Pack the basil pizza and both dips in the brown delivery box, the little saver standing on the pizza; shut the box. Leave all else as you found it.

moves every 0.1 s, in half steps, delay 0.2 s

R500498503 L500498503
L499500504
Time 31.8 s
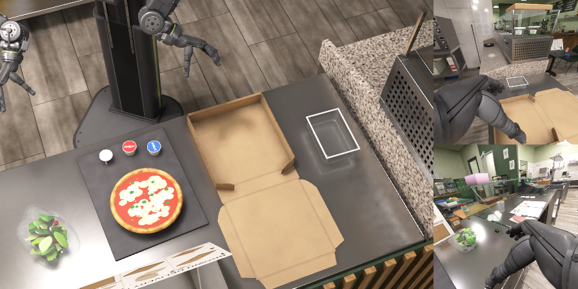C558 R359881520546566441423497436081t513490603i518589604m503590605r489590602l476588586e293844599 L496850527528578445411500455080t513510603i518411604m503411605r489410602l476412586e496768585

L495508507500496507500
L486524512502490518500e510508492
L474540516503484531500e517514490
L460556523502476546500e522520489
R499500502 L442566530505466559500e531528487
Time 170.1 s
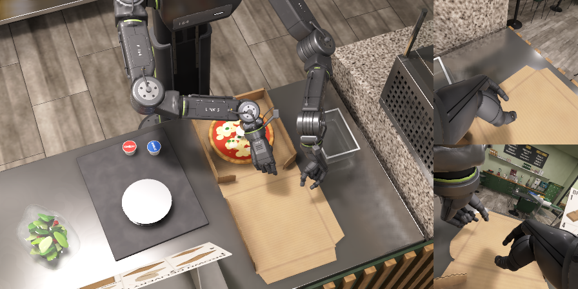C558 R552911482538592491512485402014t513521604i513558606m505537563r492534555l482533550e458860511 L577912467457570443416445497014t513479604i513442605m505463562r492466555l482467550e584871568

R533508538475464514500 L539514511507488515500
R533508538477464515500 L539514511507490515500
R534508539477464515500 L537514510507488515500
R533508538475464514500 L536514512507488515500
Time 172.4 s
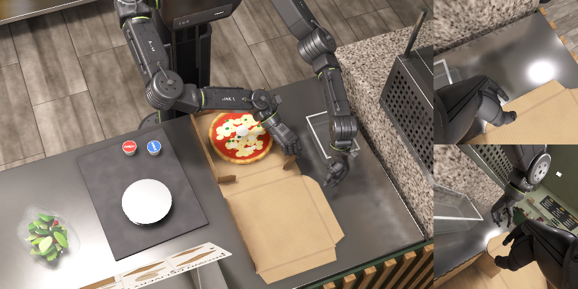C558 R567915497526593473566463435014t513521604i513558606m505537563r492534555l482533550e469858514 L595918471451565443434429476014t513479604i513442605m505463562r492466555l482467550e584868566

R496548500 L494552500
R496546500e508526512 L493548502
R497530501 L495532502
hold
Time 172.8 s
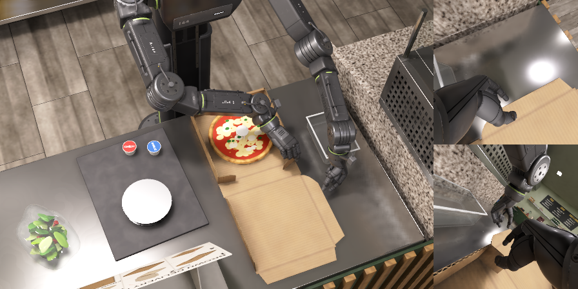C558 R567921497526593473566463435014t513521604i513558606m505537563r492534555l482533550e469861515 L594925471450565443434429477014t513479604i513442605m505463562r492466555l482467550e582869564

hold
hold
hold
hold
Rt500504500i500494500
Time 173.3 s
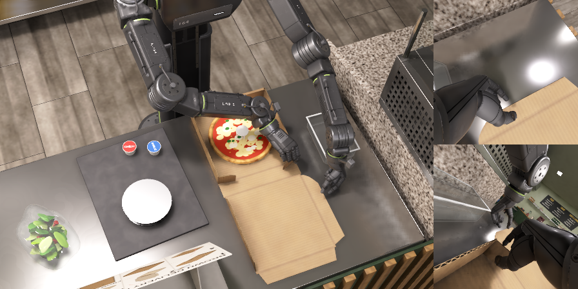C558 R567924497526593473566463435014t513521604i513558606m505537563r492534555l482533550e470863516 L594929471451565443434429476014t513479604i513442605m505463562r492466555l482467550e580870563

hold
Rt500504500i500493500
Rt500504500i501493500
Rt500504500i501493500
Rt500504500i501493500
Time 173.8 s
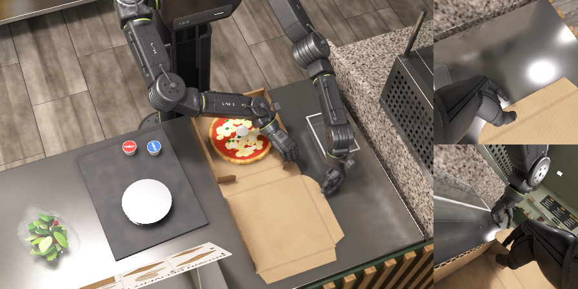C558 R567924497526593473566463435007t513525605i513552606m505537563r492534555l482533550e470863516 L594929471451565443434429476014t513479604i513442605m505463562r492466555l482467550e580870563

Rt500505500i501494499
Rt500505500
Rt499505500
Rt500504498i501495498m500500499
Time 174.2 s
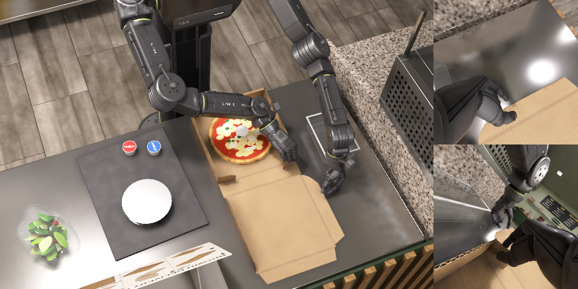C558 R567924497526593473566463435000t513529605i514544606m505537563r492534555l482533550e470863516 L594929471451565443434429476014t513479604i513442605m505463562r492466555l482467550e580870563

Rt501509497i502489496m500500497r500500498l500500498
Rt502513494i503484493
Rt501514494m500500497r500500497
Rm500500497l501500498
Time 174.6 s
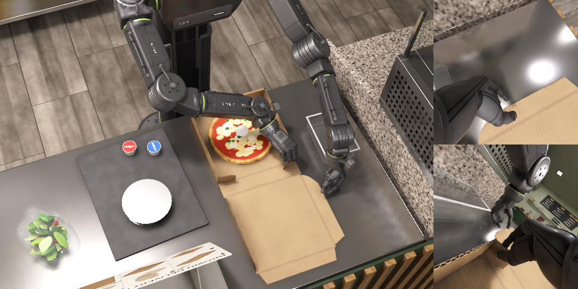C558 R567924497526593473566463435000t513531604i515543605m505537560r492534554l482533549e470863516 L594929470451565443434429476014t513479604i513442605m505463562r492466555l482467550e580870563

Rr500500498
Rm500500497r500500498l501500498
Rr500500498l500500498
hold
R497490503m500500498r500500498l500500498 L494496504
R496478505
R495466507 L492496503
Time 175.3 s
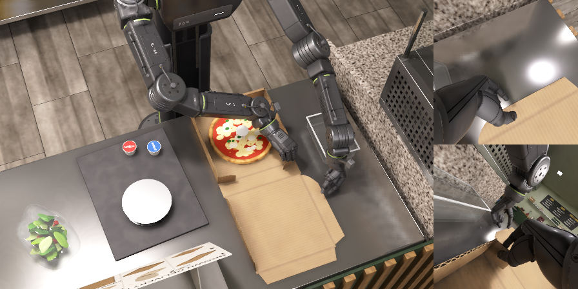C558 R567924497526593473566463435000t513531604i514542605m505537556r492534550l482533545e470863516 L594929470451565443434429476014t513479604i513442605m505463562r492466555l482467550e580870563

R495460507t502514495m500501498r500501498l500501499 L491498501
R495464507 L485498499
R497476503 L479496498
L474496496
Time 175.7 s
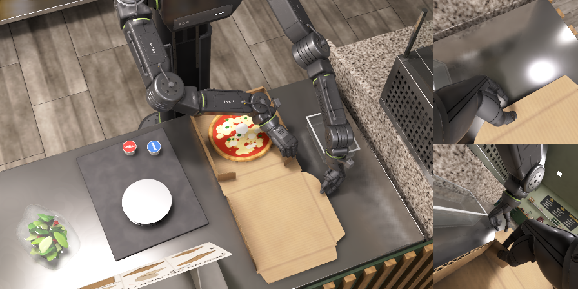C558 R567919498526593473566463435000t513531604i514542605m505537554r492535548l482534544e469861515 L593929470451565443434429476014t513479604i513442605m505463562r492466555l482467550e580870563

R497494501r499501499l500501499 L470498495
R497500503 L474498494
R497510501
R497518501
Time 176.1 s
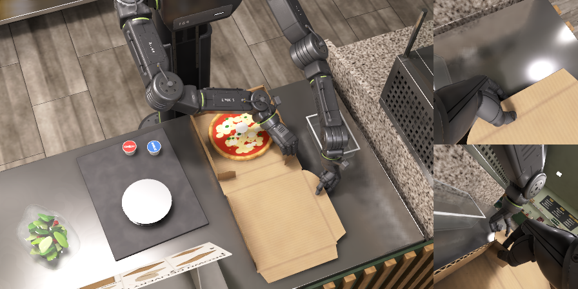C558 R567917498526593473566463435000t513531604i514542605m505538553r492535547l482535543e469859515 L589929469451565443434429476014t513479605i513442605m505463562r492466555l482467550e578871563

R497522501e508510507
R497524501
R497524501 L496496505i500501500
R497518501
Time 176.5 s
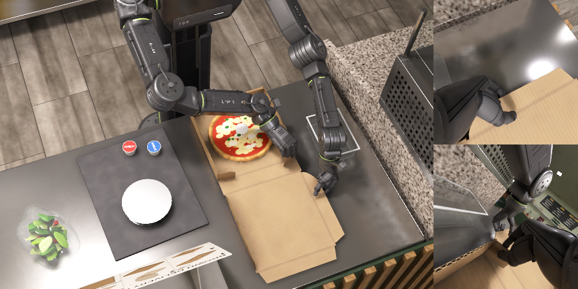C558 R567921497526593473566463435000t513531604i514542605m505538553r491536547l482535543e469861515 L588929468451565443434429476014t513479605i513442605m505463562r492466555l482467550e577871562

R497510501
hold
hold
hold
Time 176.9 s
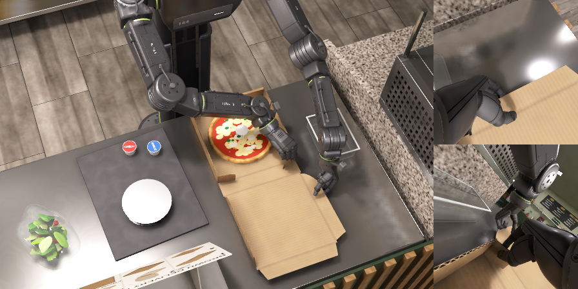C558 R567924497526593473566463435000t513531604i514542605m505538553r491536547l482535543e470863516 L588929468451565443434429476014t513479605i513442605m505463562r492466555l482467550e577871562

hold
hold
Li500502500
L496496505
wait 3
Rt501507498i501493498
Rt500501500i500499500
Rt500499500i500501500
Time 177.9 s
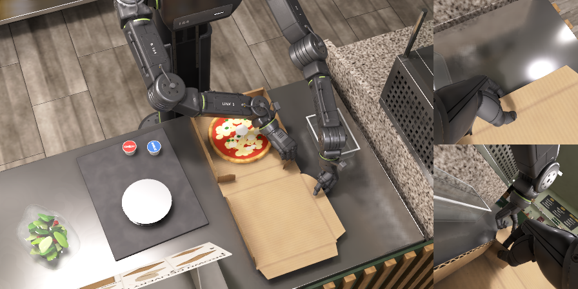C558 R567924497526593473566463435000t513531604i514542605m505538553r491536547l482535543e470863516 L588929469451565443434429476014t513479605i513442605m505463562r492466555l482467550e577871562

Rt500499499i500501499
Rt500498499i500501499
Rt500498499i499503499 Li500503500
Rt500492500i498514499m500499503r500500502l500499503
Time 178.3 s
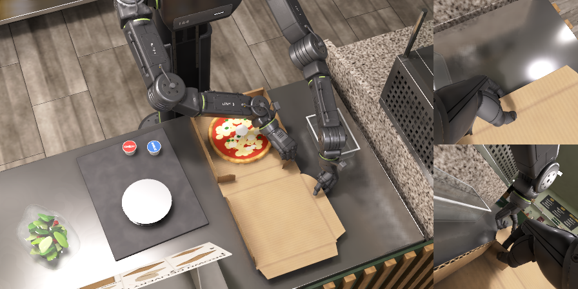C558 R567924497526593473566463435000t513528604i514543606m505538553r491536547l482535543e470863516 L588929469451565443434429476014t513479605i513442605m505463562r492466555l482467550e577871562

Rt500490500i499517498m500500505r500499503
Rt500494501i499512500m500498505r500498506l500498505
Rt500499501m500499505 Li500502499
Rm500500504r500500503l500500502
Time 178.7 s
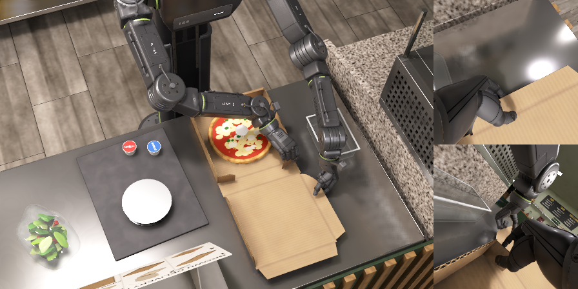C558 R567924497526593473566463435014t513520604i513556604m505537556r491535549l482534545e470863516 L588929469451565443434429476013t513479605i513443606m505463562r492466555l482467550e577871562

Rt500502500m500500504r500500502l501500501
Rm500500502r500500502l501500501
Li500501500
Rl500500501
Rr500500501l500500501
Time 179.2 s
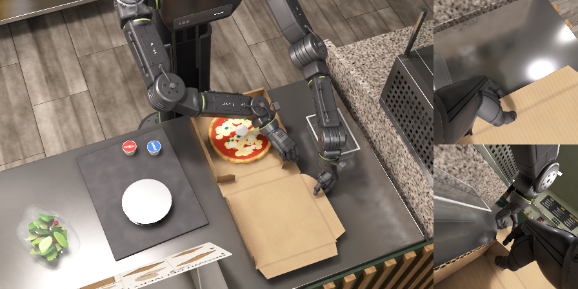C558 R567924497526593473566463435014t513521605i513558605m505536562r491534555l482533549e470863516 L588929469451565443434429476013t513479605i513443605m505463562r492466555l482467550e577871562

R489502500500504500500 Li500501500
R478510496500512500500
R468514501500516500500 Li500500499
R462514511500514500500
R462510526e480510497
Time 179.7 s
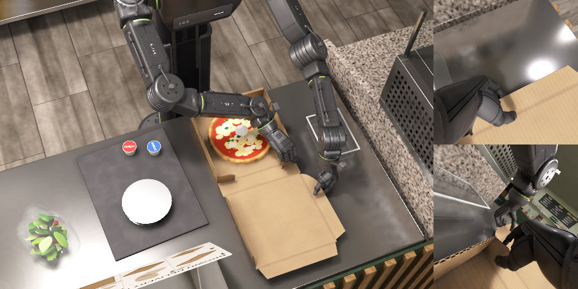C558 R565925497525593472563463432013t513521604i513558605m505536562r491534555l482533550e469864516 L588929469451565443434429476013t513479605i513443605m505463562r492466555l482467550e577871562

R468506539e484506496
R480502548e494506500 Li500500501
R491502552i500499500e502510505
R500500549e512510509
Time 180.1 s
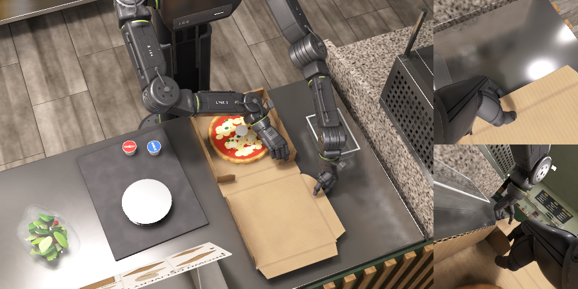C558 R559927501524593471560463429014t513521604i513559605m505536562r491534555l482533550e466866516 L588929469451565443434429476013t513479605i513442605m505463562r492466555l482467550e577871562

R510500547i500498500e519510512
R515498540e523508513 Li500502500
R519498533e525508514
R517498524i500498500e521506512
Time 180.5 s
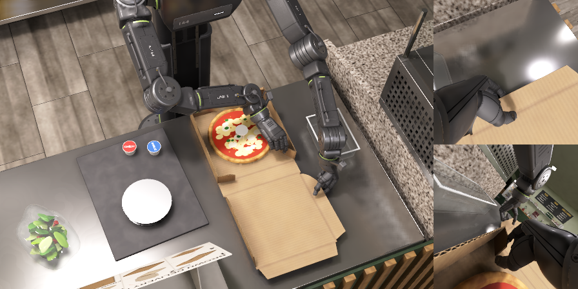C558 R560927509523593471560463429014t513521604i513559605m505536562r491534555l482533550e467868517 L588928469451565443434429476014t513479605i513442606m505463562r492466555l482467550e577871562

R510498514e512504507
R497484503e500492496 Li500502499
R486460491e486476482
R480446473502506494500e476474478
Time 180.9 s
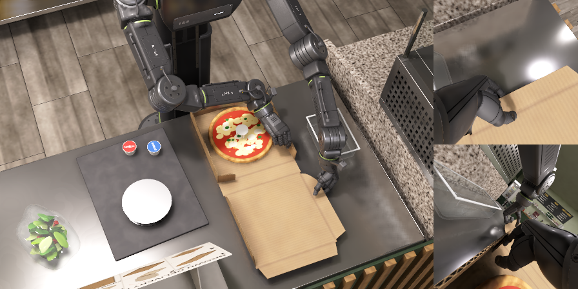C558 R562927513523593471560463429013t513521604i512557605m505536562r491534555l482533550e470869519 L588928469451565443434429476014t513479604i513442606m505463562r492466555l482467550e577871562

R482452459509516486500e473482481
R486468447514526480500i500501500
R490484443516532476500
R492494443516534474500
